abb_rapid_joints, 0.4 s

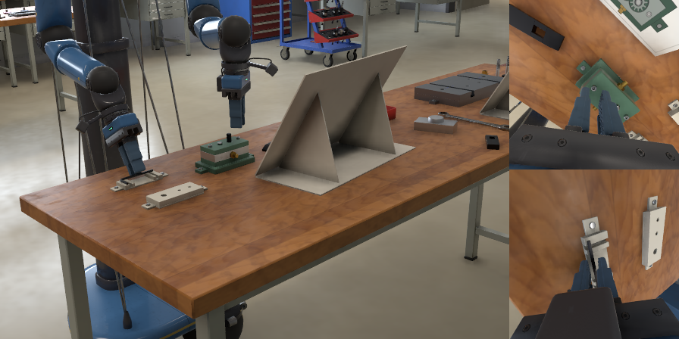R joints 9 -19 104 5 -55 -100, 420 -254 28, 50 0 -86, 86 -1 50, 14. L joints -27 19 81 0 -100 -120, 497 3 102, -1 0 -100, 55 -84 -1, 16. Torso joints 816. Base. Camera 1734 -1095 571, -69 64 -34, 69 73 -3
T_ROB_R: MoveAbsJ [9.2,-19.0,104.2,5.3,-55.2,-100.4], vmax, fine, tool0;
T_ROB_R: g_MoveTo 14.0;
T_ROB_L: MoveAbsJ [-27.0,18.5,81.5,0.1,-100.4,-119.6], vmax, fine, tool0;
T_ROB_L: g_MoveTo 16.4;
Set_torso [815.7];
Set_base [0.0,0.0,0.0];

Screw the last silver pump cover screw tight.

T_ROB_R: MoveAbsJ [9.1,-18.2,102.4,5.3,-54.2,-100.4], vmax, fine, tool0;
Set_base [-0.1,-0.1,0.0];
